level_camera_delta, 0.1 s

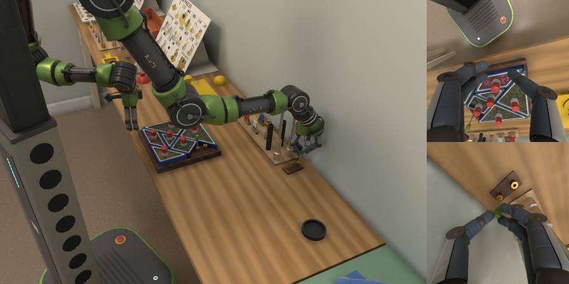R 307 891 1082, -2 98 20, -99 -5 13, 7, tips 0 -15 146, 12 12 147, -12 6 147. L -283 863 1193, 0 100 -4, -8 4 100, 32, tips 0 25 145, 12 -24 147, -12 -24 146. Base. Camera 1774, 0 62 78, 100 0 0

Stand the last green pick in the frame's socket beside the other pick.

R500498500500500500493t500506498i500495499m500500499 L500500500500500500501t500501500i500500500m500500500 B500500500
